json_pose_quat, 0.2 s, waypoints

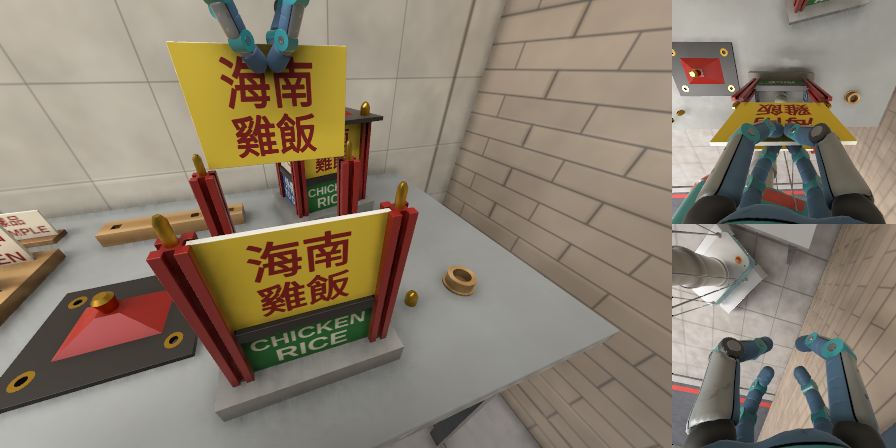R 273 -399 323, 0 0 -100, 8 -100 0, 37, tips 0 -25 123, 25 0 124, 0 25 123, -25 0 123. L 376 142 315, 0 -4 -100, 98 -21 1, 5, tips 0 9 123, 10 0 122, 0 -10 123, -10 0 123. Base. Head 15 35. Camera 162 23 307, 79 21 -57, 26 -97 0
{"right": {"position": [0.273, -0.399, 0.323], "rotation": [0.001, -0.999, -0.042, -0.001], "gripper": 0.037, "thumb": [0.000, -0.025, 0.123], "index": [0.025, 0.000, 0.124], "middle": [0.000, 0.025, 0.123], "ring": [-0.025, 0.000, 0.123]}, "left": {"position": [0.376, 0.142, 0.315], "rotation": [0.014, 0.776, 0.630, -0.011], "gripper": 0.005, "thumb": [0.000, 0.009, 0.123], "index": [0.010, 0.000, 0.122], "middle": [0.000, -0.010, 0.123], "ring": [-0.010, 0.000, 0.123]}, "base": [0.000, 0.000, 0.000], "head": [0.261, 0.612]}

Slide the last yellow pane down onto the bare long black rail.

{"right": {"position": [0.272, -0.399, 0.323], "thumb": [0.000, -0.026, 0.123], "index": [0.026, 0.000, 0.123]}, "left": {"position": [0.376, 0.142, 0.310], "gripper": 0.000, "thumb": [0.000, 0.001, 0.118], "index": [-0.002, 0.001, 0.116], "middle": [-0.002, 0.003, 0.116], "ring": [0.004, 0.001, 0.115]}, "head": [0.260, 0.612]}
